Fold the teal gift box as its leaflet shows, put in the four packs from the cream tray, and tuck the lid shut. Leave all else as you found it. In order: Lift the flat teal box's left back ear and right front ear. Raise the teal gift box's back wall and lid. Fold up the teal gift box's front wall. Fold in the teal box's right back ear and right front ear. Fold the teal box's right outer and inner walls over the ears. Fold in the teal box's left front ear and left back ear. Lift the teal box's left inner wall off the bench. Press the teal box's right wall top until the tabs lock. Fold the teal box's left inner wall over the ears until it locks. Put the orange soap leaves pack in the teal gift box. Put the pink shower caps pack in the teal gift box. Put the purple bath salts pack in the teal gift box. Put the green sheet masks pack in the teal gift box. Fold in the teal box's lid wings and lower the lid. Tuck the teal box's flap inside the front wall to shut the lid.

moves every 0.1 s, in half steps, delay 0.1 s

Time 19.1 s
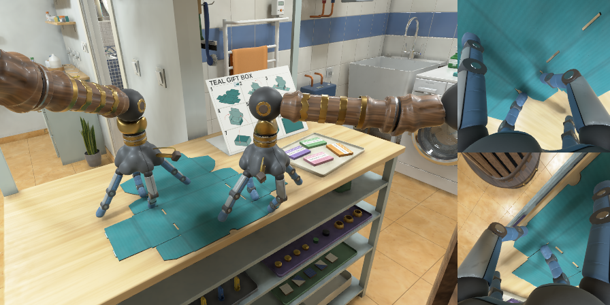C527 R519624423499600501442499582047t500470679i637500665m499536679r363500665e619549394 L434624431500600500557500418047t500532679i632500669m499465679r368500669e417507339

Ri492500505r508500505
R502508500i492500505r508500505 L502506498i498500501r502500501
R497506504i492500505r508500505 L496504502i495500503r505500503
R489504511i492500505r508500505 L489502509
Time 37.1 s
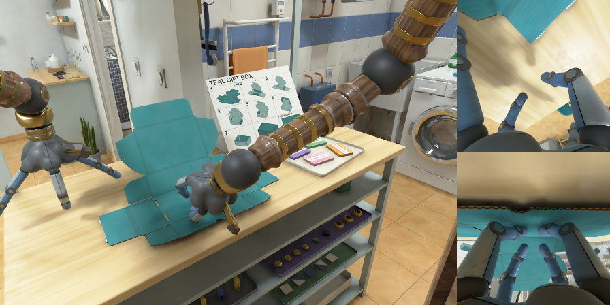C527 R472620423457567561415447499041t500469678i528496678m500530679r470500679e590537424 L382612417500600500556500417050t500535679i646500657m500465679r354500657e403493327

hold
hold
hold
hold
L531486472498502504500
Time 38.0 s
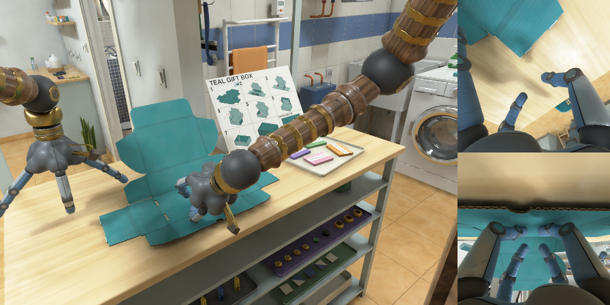C527 R472620423457567561415447499041t500469679i528496678m500530679r470500679e590537425 L392609408495600498554501416050t500535679i646500657m500465679r354500657e399490318

L597506506486502516500e519506558
L597514520486500518500e532514579
R504510503 L590520529488500518500e541518588
R506502503500502498500 L576526529490500513500
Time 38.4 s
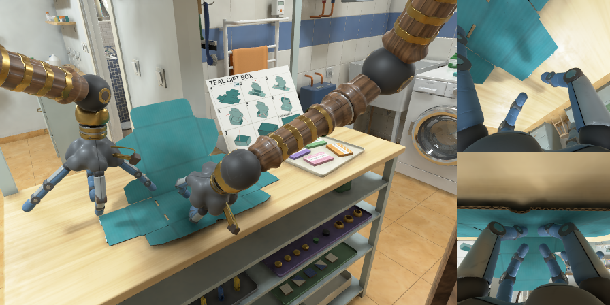C527 R472620423457567561415447499041t500469678i528496678m500530679r470500679e590537424 L412610408482598489553500415050t500535679i646500657m500465679r354500657e402491327

R512490503498504496500 L559530525493500511500
R527472493493506495500 L532528512497500506500
R544460481491506493500t500511497i495509498 L508526499
R558462467489504493500t500519494i493510498 L495520493500500500500
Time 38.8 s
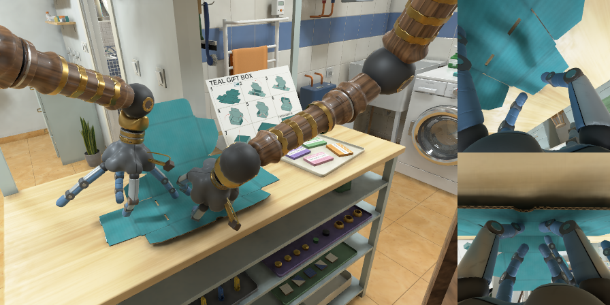C527 R475617423460569560414449503053t500457683i536492681m500530679r470500679e591537425 L424617413474595484553500415050t500535679i646500657m500465679r354500657e411496341

R567472456489502493500t500512496i494506498 L491516489i498500502
R566488446493502493500t500500499i498500499 L491520489i498500502
R556502445495502495500t500497501i500499500e514502496 L491524493i498500502
R532504464t500498501i500499500 L495520495
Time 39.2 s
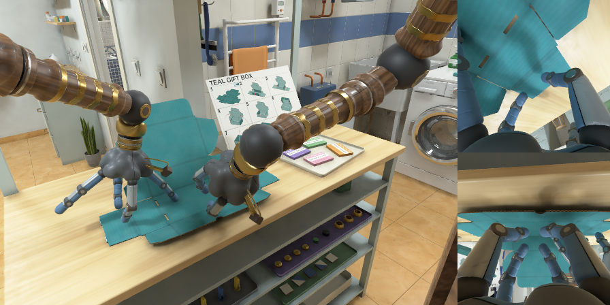C527 R489611413464575555412453508038t500472678i530501679m500530679r470500679e600535427 L422620412476596485553500415050t500535679i650500653m500465679r354500657e411498339

Li496500504
Li495500506
R502500500 Li493500507
Rt500491499i506500499m500506499r494500499 Li491500509
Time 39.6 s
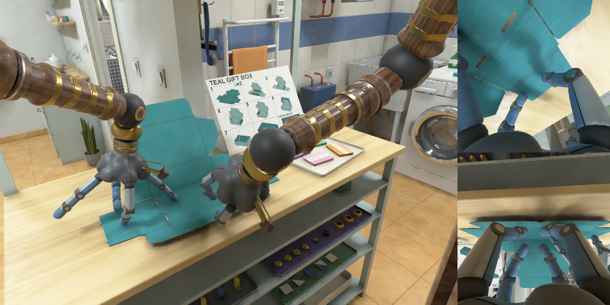C527 R492612408465576555412454508040t500470679i530500679m500530679r470500679e600535427 L421622412478597487553500415050t500535679i653500650m500465679r354500657e410499337

Li488499512
Rt500489499i506500499m500506499r494500499 Li488499511
Rt500489501i508500500m500507500r493500500 Li488499511
Ri508500501m500508501r492500501
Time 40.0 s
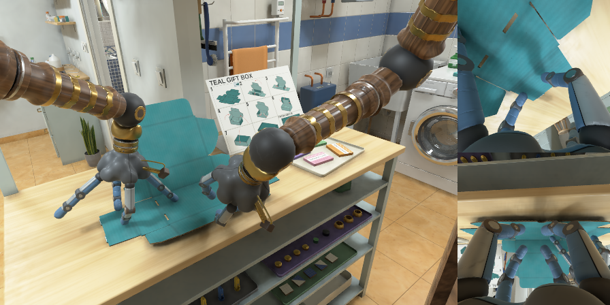C527 R493612408466576555412454509055t500461678i535500678m500535678r465500678e600535427 L422622412479597487553500415050t500535679i650500653m500465679r354500657e410499336

Ri509500501m500509501r491500501 Li487500511
Ri507500501m500508501r492500501 Li486500512
Rr495500500
Li485499513
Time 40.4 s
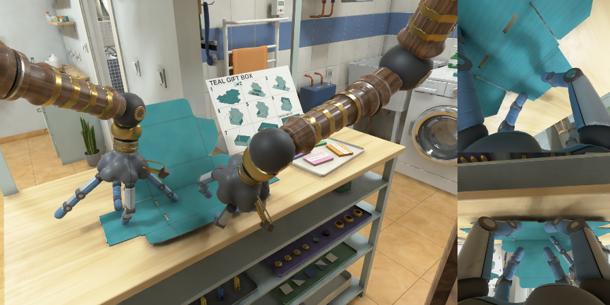C527 R493612408466576555412454509073t500453679i545500679m500546679r454500679e600535427 L422622412479597487553500415050t500535679i650500654m500465679r354500657e410499336

Li484499513
Ri501500500 Li483499514
hold
L497510494492500513500i482500514
R502502500 Li482500515
R500514500 Li481500515
R500526500 L497510492
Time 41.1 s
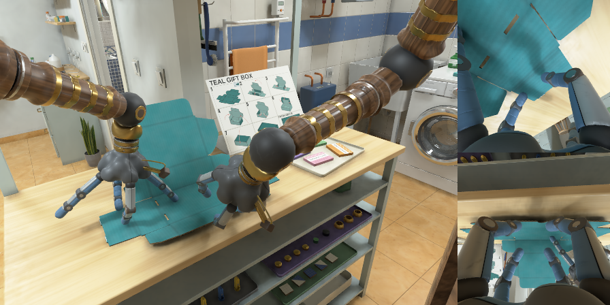C527 R493613409466576555412454509075t500453679i547500679m500547679r453500679e600536427 L422622412479597488552500415050t500535679i649500655m500465679r354500657e410499336

R502528498 Li480499516
R502524498
R498514502 Li479500516
R497506506
